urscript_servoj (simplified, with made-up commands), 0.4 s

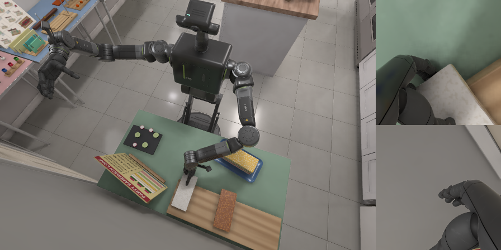R joints 69 73 -17 94 -81 59 -107, 478 -380 1473, 43 88 -17, 90 -43 5, 96, tips 15 -12 123, 21 106 124, 4 106 125, -13 107 122, -28 104 102. L joints 79 27 -105 81 -107 63 60, 553 143 892, 74 0 -67, 67 0 74, 60, tips 15 -10 124, 23 -85 125, 7 -84 125, -10 -40 66, -22 -39 60. Torso joints 389. Base. Camera 684 214 1993, -38 -17 -91, -37 93 -2
right: servoj([1.1963, 1.2758, -0.3027, 1.6395, -1.4070, 1.0357, -1.8717])
right: rq_move(0)
right: set_thumb([0.015, -0.012, 0.123])
right: set_index([0.021, 0.106, 0.124])
right: set_middle([0.004, 0.106, 0.125])
right: set_ring([-0.013, 0.107, 0.122])
right: set_little([-0.028, 0.104, 0.102])
left: servoj([1.3836, 0.4707, -1.8273, 1.4136, -1.8685, 1.1063, 1.0551])
left: rq_move(96)
left: set_thumb([0.015, -0.010, 0.124])
left: set_index([0.023, -0.085, 0.125])
left: set_middle([0.007, -0.084, 0.125])
left: set_ring([-0.010, -0.040, 0.066])
left: set_little([-0.022, -0.039, 0.060])
set_torso([0.389])
set_base([0.000, 0.000, 0.0000])

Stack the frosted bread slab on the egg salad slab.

left: servoj([1.3960, 0.4833, -1.8242, 1.4400, -1.8676, 1.1190, 1.0647])
left: rq_move(158)
left: set_thumb([0.015, -0.023, 0.124])
left: set_index([0.023, -0.072, 0.125])
left: set_middle([0.007, -0.072, 0.125])
left: set_ring([-0.010, -0.041, 0.065])
left: set_little([-0.021, -0.039, 0.060])
set_base([0.000, 0.000, -0.0002])
